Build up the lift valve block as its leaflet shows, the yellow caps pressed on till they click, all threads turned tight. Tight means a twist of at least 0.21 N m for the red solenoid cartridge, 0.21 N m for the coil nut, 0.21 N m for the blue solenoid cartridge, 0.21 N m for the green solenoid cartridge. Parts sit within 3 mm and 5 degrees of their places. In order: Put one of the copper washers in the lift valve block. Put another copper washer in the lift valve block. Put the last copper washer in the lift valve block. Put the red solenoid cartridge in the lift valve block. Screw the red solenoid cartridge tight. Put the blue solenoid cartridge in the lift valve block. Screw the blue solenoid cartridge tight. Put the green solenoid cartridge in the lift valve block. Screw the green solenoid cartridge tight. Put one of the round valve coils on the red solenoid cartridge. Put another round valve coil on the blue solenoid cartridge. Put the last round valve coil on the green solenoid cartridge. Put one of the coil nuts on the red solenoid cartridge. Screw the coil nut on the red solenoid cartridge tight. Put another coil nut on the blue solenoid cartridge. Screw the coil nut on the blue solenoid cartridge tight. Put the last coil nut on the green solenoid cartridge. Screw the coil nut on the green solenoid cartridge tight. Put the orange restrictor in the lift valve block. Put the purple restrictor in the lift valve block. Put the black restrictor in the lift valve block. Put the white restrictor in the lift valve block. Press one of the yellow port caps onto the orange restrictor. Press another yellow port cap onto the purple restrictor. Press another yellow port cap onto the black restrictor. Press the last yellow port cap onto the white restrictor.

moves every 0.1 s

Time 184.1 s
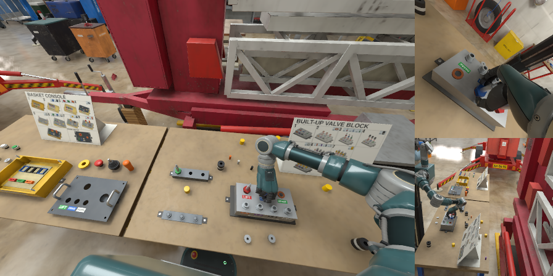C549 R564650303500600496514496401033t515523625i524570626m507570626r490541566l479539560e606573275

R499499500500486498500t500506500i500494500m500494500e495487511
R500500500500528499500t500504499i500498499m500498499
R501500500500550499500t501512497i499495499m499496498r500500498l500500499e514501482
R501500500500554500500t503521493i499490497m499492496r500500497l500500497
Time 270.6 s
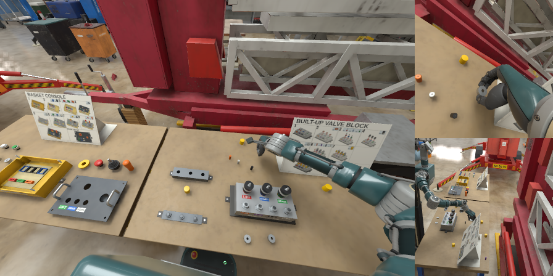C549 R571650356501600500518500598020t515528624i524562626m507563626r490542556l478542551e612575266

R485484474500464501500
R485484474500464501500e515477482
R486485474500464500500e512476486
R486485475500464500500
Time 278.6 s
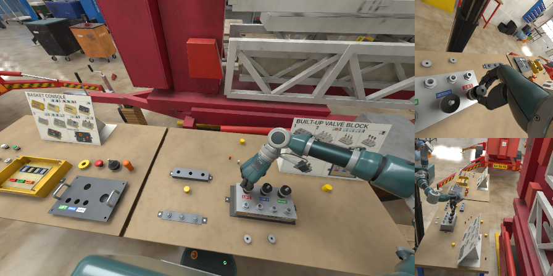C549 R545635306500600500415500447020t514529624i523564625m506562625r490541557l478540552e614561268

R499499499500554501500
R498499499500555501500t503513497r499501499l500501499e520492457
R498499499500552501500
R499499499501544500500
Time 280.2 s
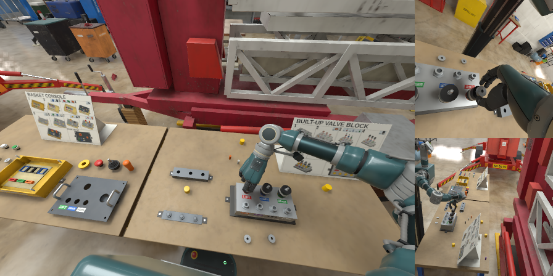C549 R545635306499600500452499412029t514524624i524568625m506568625r490541558l478540553e610564274

R500500499501446498500e472489536
R500500500501446498500m500501500r500500502l501500502
R499500500501446498500t501504500i500497500m500497500r500499507l501499506e475492526
R500500500501446498500t501506500i500495500m500495500
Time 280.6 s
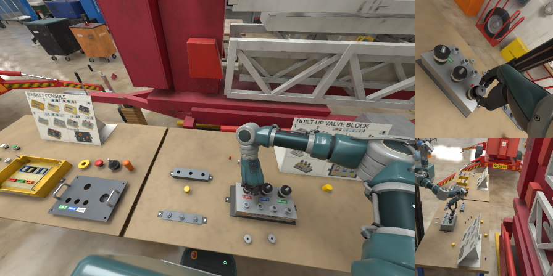C549 R545635306499600500530500405026t515526624i524567625m506567625r490540564l478539558e599561287

R500500500501456498500e482485517
R499500499500494499500t500499500i500495500m500495500e493486507
R499500499500533499500i500499500m500498500
R500500500500551500500t500507498i499497499m500499499l500500499
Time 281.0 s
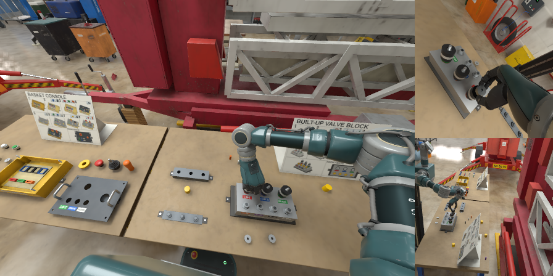C549 R546635306500600500523500403023t515526625i524564626m506563625r490540566l478539560e596557289

R500500500500554500500t501513497i499495498m500497498r500500497l500500497
R499500499500555500500t502517496i499493498m500494497l501500497
R499499498500555501500t503515496r500500497
R499499498501554501500r500500497l501501498e529502463
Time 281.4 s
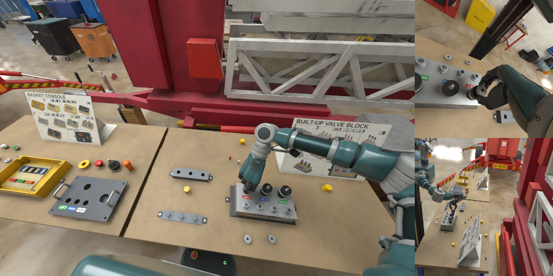C549 R545635306500600500446500416021t514528624i524563625m507563625r490540563l479539557e607561277

R499499498500554500500l501501498
R499499499500554501500t504515496r500500497l500500498e526498458
R499499499500554501500r500501497l500500498
R499499498501555500500
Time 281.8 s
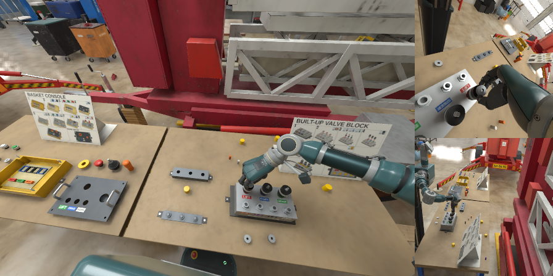C549 R545635306500600499402500480020t514528624i524564625m507563625r490540559l479540554e618560261

R498499498501553501500r500501497l500501498e517492459
R498499498501546501500
R498499499500539501500
R498499499500531501500t503511497i499495498m499495498r500501499l500501499
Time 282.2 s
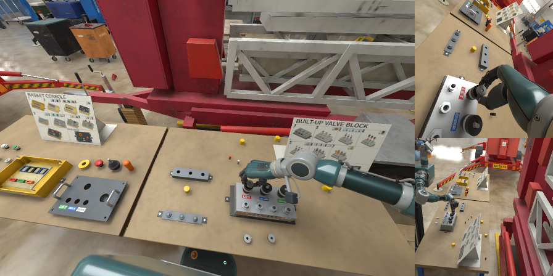C549 R546635307500600499410500543020t514528624i524564625m507564625r490541557l478541552e623557248

R498499498501506500500t501504499i500498499m500498499r500501500l501500500
R497499498501481500500t500499500i500501500m500501500r500500501l500500501
R497499499500468500500t500498500i500501500m501501500l500499501e495506515
R498499499500459499500t500498500i500502500m500502500e492513521
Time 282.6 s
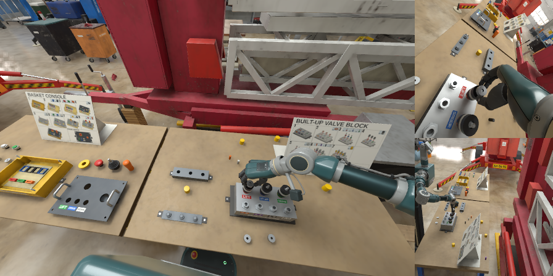C549 R545635306500600499401500517024t515526624i524565625m507565625r490541558l478541553e623558250

R498500499501451499500t500498500i500502500m500503500
R498500499500447500500i500503500m500503500
R498500499500446500500i500503500r500499501l500500501
R499499499500446499500e476501543
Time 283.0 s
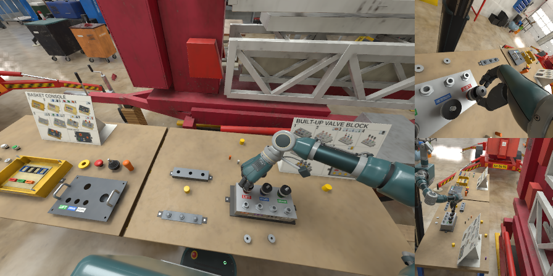C549 R545635306499600500418499442029t514525624i524569625m507568625r490540558l478541553e616563264

R499499499500446499500r500500502
R499499499501446499500l501500501
R499500499501446498500r500500503l501499503e472493536
R500500499501446498500e471489534
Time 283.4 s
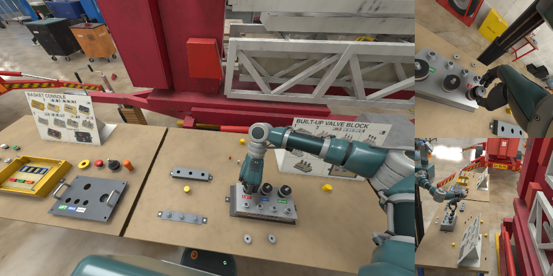C549 R545635306499600500485500401030t515524624i524569625m507569625r490540561l479540555e605562280

R500500500501446498500t500502500i500499500m499499500r500500506l500499505
R500501500501446498500t500505500i500496500m499495500e476493523
R500500500501447498500i500496500r500500503
R500499500500464498500t501500500i500495500m500495500
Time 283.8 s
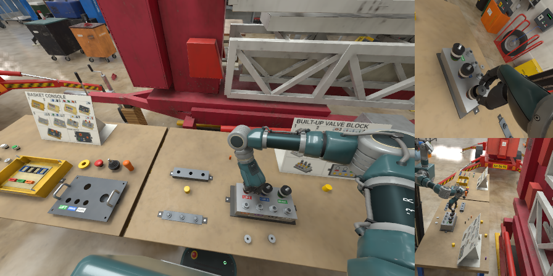C549 R546635306499600500558500418023t515527624i524566625m506564625r490540566l478539560e595559290

R500500499500485499500t500498500i500495500m500495500
Ri499500500m500495500
Rt500506499i499498499m500499499
R499500501501502499500t501512497i499496498m500498498r500500497l501500498
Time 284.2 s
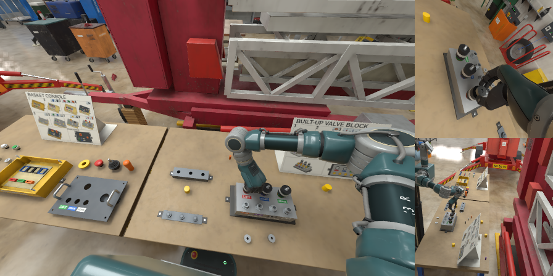C549 R546635306500600500562500422021t515527624i523564625m506562625r490540566l478539560e594559291

R498500500501518500500t502516496i499493498m500495497e505500496
R499499499500539500500r500500497l501501497
R500499499500551501500m500493497r500500497
R499499499500554501500r500500497l501500498e523506478
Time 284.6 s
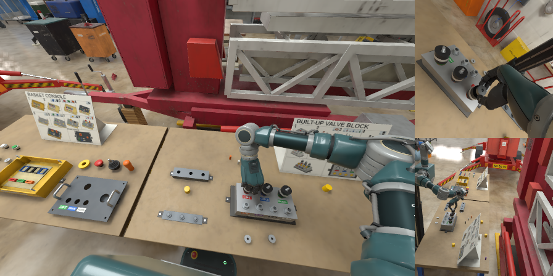C549 R546635306500600500510500401019t514529624i523564625m506562625r490540562l479540556e599561287

R499499499500555500500r500500497l500500498
R499499499500555500500r500500497l500500498
R499499499500555501500e529502464
R499499498500554501500r500501497l500501498
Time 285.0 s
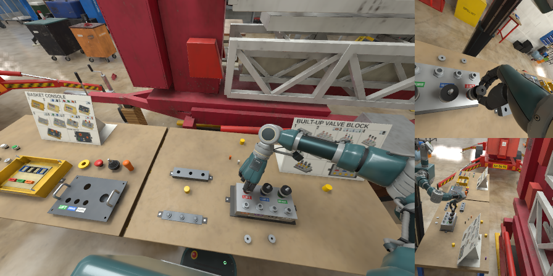C549 R545635306501600500435500424019t514529624i523564625m506562625r490540559l479540554e609562274

R499499498500554501500e527498458
R499499498500555501500
R499499498500555501500t504513497m500494498r499501499l500501498
R499499498501554501500e518494457
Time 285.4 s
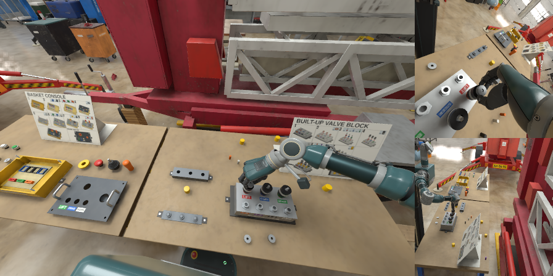C549 R545635306501600499400501494019t514529624i523564625m506562625r490542557l478542552e620561257

R499499498501548501500
R499499498500540501500i499493498r500502499
R498499498500535501500t504511497i499493498r500501499
R498499498500515501500t502505499i500497499m500497499
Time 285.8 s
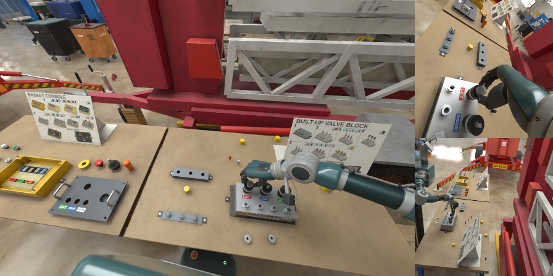C549 R546635307500600499412500548019t514529624i523564625m506562625r490543556l478542551e624559246

R498499498501487500500t499500500i500501500m500501500r500499501
R497500498501470499500t500499500m500501500
R497500498500460500500t499498500i500501500m500502500e493511520
R498499498500452500500t500498500i500502500m500502500
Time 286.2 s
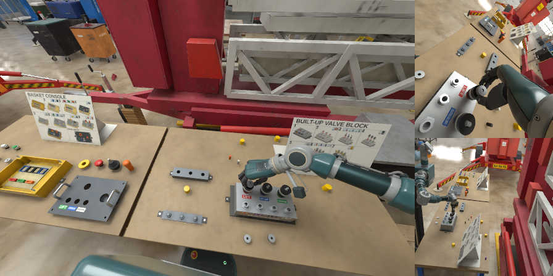C549 R545635306500600500400500503024t514526624i524566625m506565626r490542557l478542551e622561251

R498499498500447500500t500497500i500503500m500503500
R498499500500446499500t500497500
R498500500500446499500i500501500e476503544
R499500499500446499500t501500500m500502500r500499502l500500502
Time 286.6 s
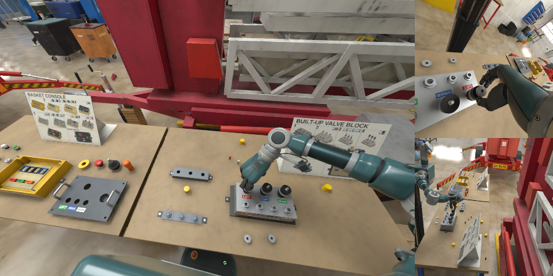C549 R545635306499600500428499430030t514524624i524569625m506568626r490542557l478542551e614564267

R499500499500446499500l500499503e473499539
R499500499501446498500r500499506l501498506e472494537
R500499500501446498500e472490534
R500500499501446498500i500499500m500499500r500500506l501498505
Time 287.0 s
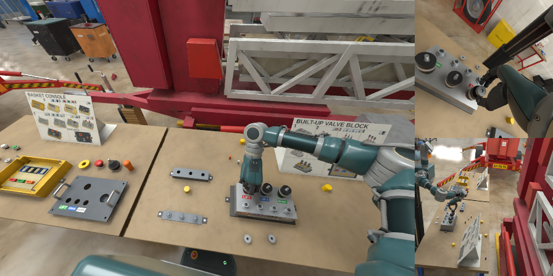C549 R545635306499600500500500400030t515524624i524569625m506569626r490540563l479540557e602562283

R500500499501446498500t500505500i500495500m500494500r500500504l500499503e476492524
R500500500501446498500e478488521
R500500500500473499500t500505500i500495500m500494500e488484512
R499500499500516499500t500499500i500499500m500494500
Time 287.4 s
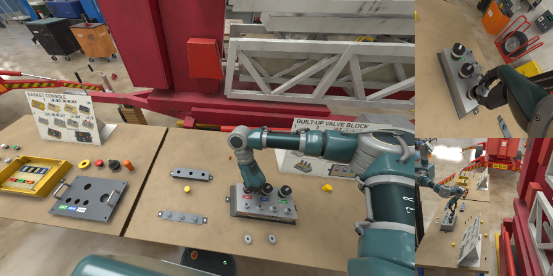C549 R546635306500600500549500413022t514527625i524565626m506563626r490540566l479539559e595558290

R499500500500545499500t501504499i499497499m500498499e514501488
R500500500500554500500t502510497i499495498m500497497r500500498l500501498
R500499500501555500500t502517496i499493498m500496497r500500497l501500497
R499499499500554500500t503515496m499494497r500500497l501501497
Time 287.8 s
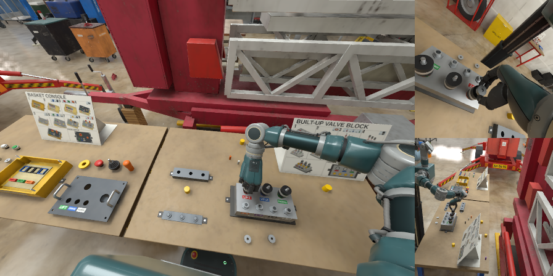C549 R545635306501600500474500404020t513528624i524563625m507563625r490540564l479539557e603560283

R499499499500554501500r500500497l501501497
R499499498500555501500r500500497
R499499498500555501500r500500497l500500498e528499458
R499499498500554500500
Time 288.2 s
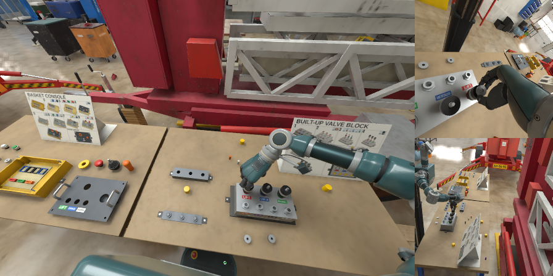C549 R545635306500600499412500452019t513529624i524563625m506562625r490540560l479540554e614561267

R499499498500554500500t504514496r500501497l500500498
R499499498501555501500e518493458
R499499498501550501500
R499499498501542501500i499493498r500501498l500501498
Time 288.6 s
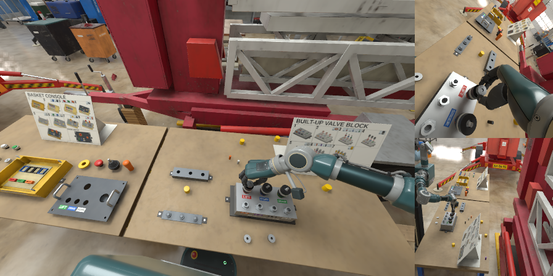C549 R545635307500600499403500525019t514529624i524564625m506562625r490541558l479540553e622558251

R498499498500537501500
R497499498500520501500t502507499i499496499m500497499r500500499l500500499
R497499498501493500500t499500500i500499500m500499500r500499501l500499501
R497499498501473499500t500499500i500501500m500501500
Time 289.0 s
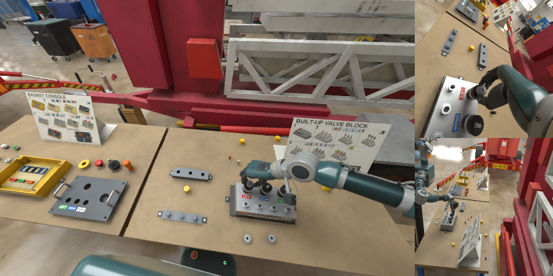C549 R545635307500600500407500537021t513528624i524565626m505563625r491541557l478540552e623558247

R498499498500463499500t500499500i500502500m500502500r500500501e493511518
R498500498500455500500t500498500i500502500m500503500
R498500499500449500500t500498500i500503500m500503500
R498499500500446500500t500497500
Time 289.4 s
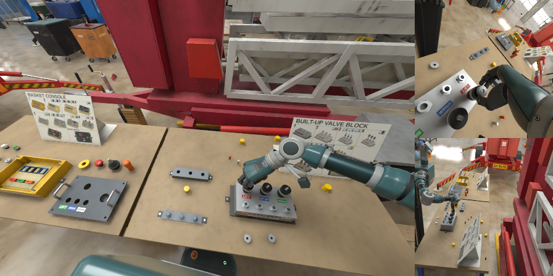C549 R545635306500600500405500469027t514525624i524568626m505566625r491541558l478540552e619562258

R498499500500446499500
R499500499501446499500t500499500i500501500m500502500r500500502l501500502e475501542
R499500499501446499500t501500500r500498503l501498503
R499499499501446498500m501502500r500499506l500499505e472498537
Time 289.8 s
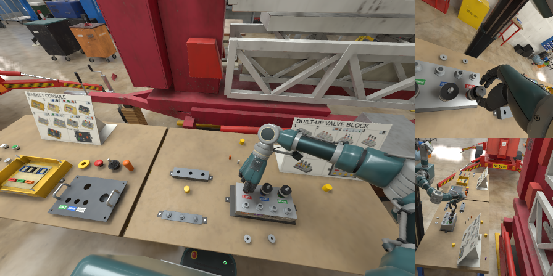C549 R545635306499600500456499410030t514524624i524569626m506569625r491540560l479539555e609563275

R500500499500446498500e472490535
R500500500501446498500l500500503
R500500500501446498500t501505500i500494500m500496500r499500503l501500503e474491526
R500500500501445498500m500495500
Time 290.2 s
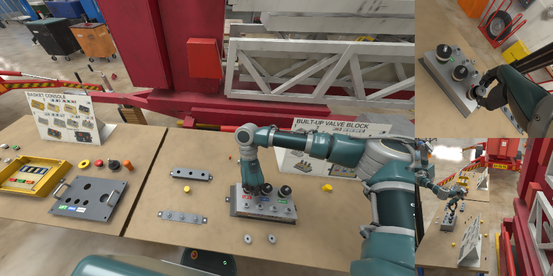C549 R546635306499600500534500406026t515526624i524566626m506567625r490540565l479539559e598561287

R500499500501454498500t501502500i500494500m500495500
R499500499501475499500t500498500i500498500m500495500
Rm500495500
R500500500500499499500t500501500i500496499m500499500
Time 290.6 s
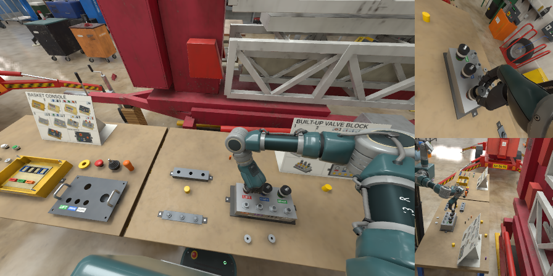C549 R546635306500600500562500422023t515525624i524564626m506562626r490540566l479539560e594559291

Rt500508499i499494499m500498499r500500499l500501499
Rt501513497i499492498m500496498r500500497l500500497
R498500500501508500500t501515496i498491497m500493497l501500497
R499500499501529500500t501511497i499492497m500494497r500500497l501500497e510502492
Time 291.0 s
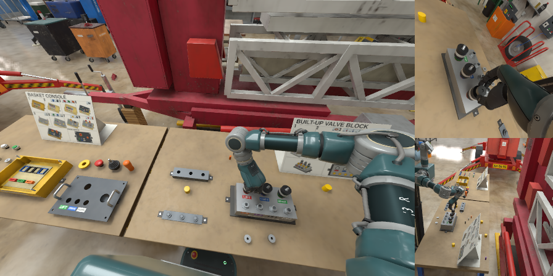C549 R546635306501600500554500416020t514528624i524563626m506563625r490540564l479539557e594559291

R499500499500547501500t502512497i498491497r500500497l501501497
R498499499500553501500m499494497r500500497
R498499499500554501500t503513497r500500497l500500498e524505476
R498499499500554501500r500501497l500500498
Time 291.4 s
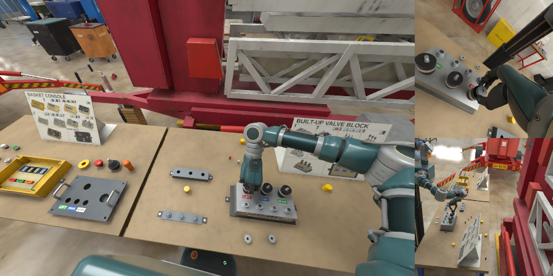C549 R545635306501600500479500402020t514528624i524562626m506562624r490540560l479540554e602561283

R498499500500554501500
R499499499500554501500r500501498l500501498e528500463
R499499499500554501500
R499499499500553501500
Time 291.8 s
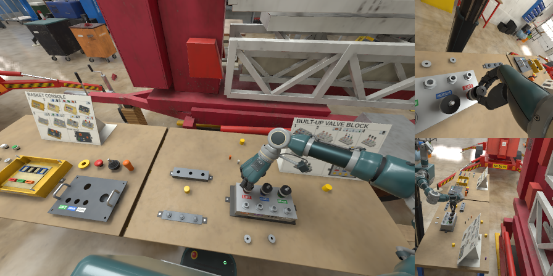C549 R545635306500600499415500447019t514528624i524562626m505562624r490541558l478541552e614562268

R499499499500553501500m501495498r500501499l500501499e523496456
R499500499501554500500
R499499499501551500500
R499499499501543501500r500501499
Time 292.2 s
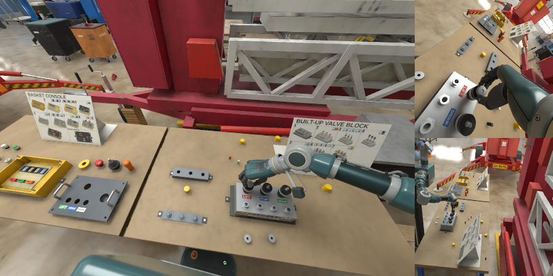C549 R545635307500600499402500521020t514528624i524563626m506562625r490542557l478541551e622560251

R499500499500537501500
R499499499500526501500t502509498i499494498m500496499
R499499498501500500500t500502500i500499500m500499500
R499500498501477499500t500499500i500501500m500501500r500499501
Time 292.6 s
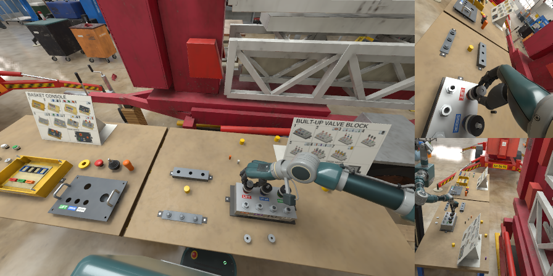C549 R546635307500600500408500539021t514528624i525564626m506563625r490542556l478542551e624559246

R498500499500465499500t500498500i500501500
R498500498500456499500t500497500i499501500m500502500e490512526
R498500498500449500500t500497500i499502500
R498499499500446500500t500497500i500503500m500503500
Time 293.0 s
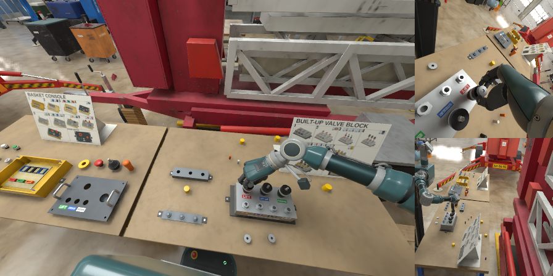C549 R545635306499600500404499473027t514524624i524566626m506566625r490541557l478542551e620563256

R498499500501446499500t500498500e478504543
R498500499501446499500t501500500i500503500r500500502l500499501
R499499499500446499500m500502500r500500504l501498505
R499500499500445498500i500501499r500499503l500499504e472497539
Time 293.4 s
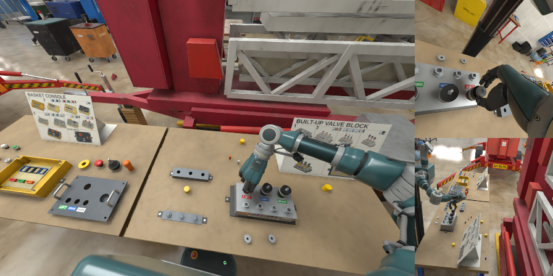C549 R545635306499600500452499412030t515524624i524569626m507569625r490541560l479540554e610565273

R499500499501445498500r500499506e471488538
R500500500501446498500l500500502
R500500500501446498500t500504500i500496500m500497500r500500504l501499504
R500500500501446498500t500505500m500495500l501499504e477492522
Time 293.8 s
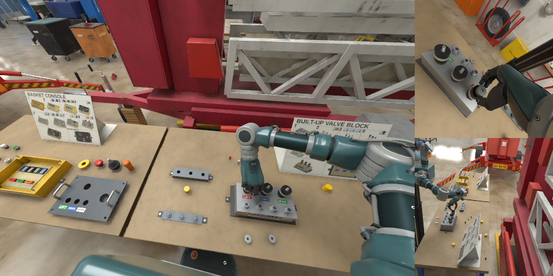C549 R545635306499600500530500405027t515526624i524567625m507568625r490540565l479539558e599562286

R500499500501456498500t500505500i500496500m500495500e479480520
R499499499500495498500t500499500i500495500m500495500
R499499499500533499500t500501500i499500500m500499500e511499491
R500500499500551500500t500507498i499497499m500498499l500500499
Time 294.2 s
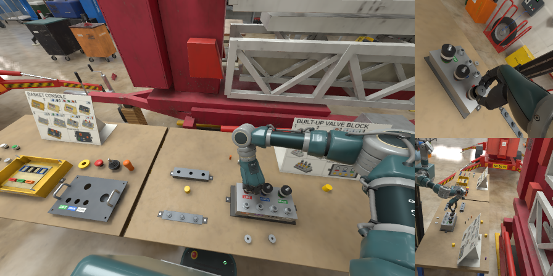C549 R546635306500600500524500403023t515526625i524565625m507563625r491540566l479539560e597558289

R500500500500554501500t501513497i499496499m500497498r500500497l500500497
R499500499500555501500t503516496i499494498m499494497l501500497
R499500498500555500500t504514496r500500497
R499500498500554500500t504515496i499493498r500500497l501501497e528503464
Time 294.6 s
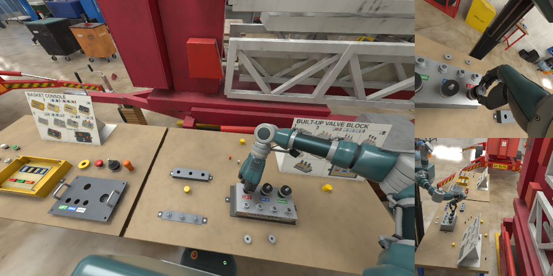C549 R545635306500600500446500416019t513529624i523564625m506562624r491540562l479539556e607562277

R499500498500554501500
R499500498500555501500r499500497l500500498e527499456
R499500498500555501500r499500497l500500498
R499500498500554501500e520495457
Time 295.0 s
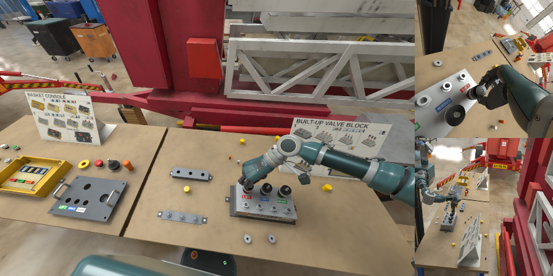C549 R545635306500600499402500480019t513529624i524563625m506562624r490540559l479540553e618561260

R499500498500552501500
R499500498500546500500t505514496r500501498l500501498
R498500498500539500500
R497500498501531501500t503510498i499494499m500496499r500501499l500500499
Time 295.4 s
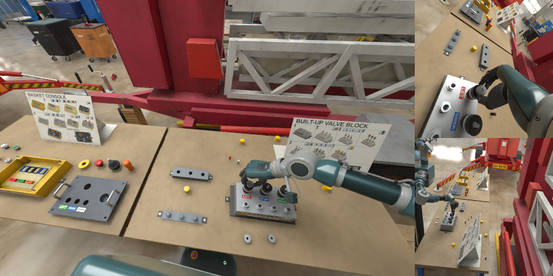C549 R546635307500600499410501543019t514529624i524564625m506562624r490541557l478541551e623559248

R497499498501507501500t501504500i500498500m500499500r500500501l500499501
R497500498500481500500t499500500i500501500m500501500r500499501
R497500499500468499500t500499500m500501500r500499501
R498500499501459499500t500498499i500502499m500502499e492511521
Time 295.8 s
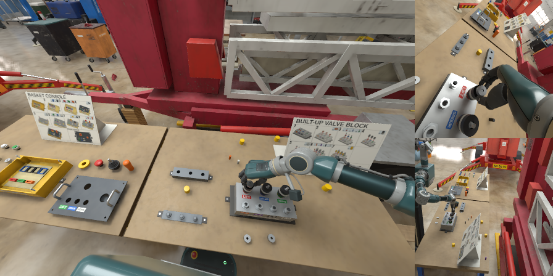C549 R545635307500600500401501517023t514527625i524566625m506564625r490540558l478540552e623559250

R498499498501451500500t500498500i500502500m500503500
R498499498500447500500t500498500i500503500m500503500
R498499499500446500500t499498500i500502500
R498500499500446499500e476503543
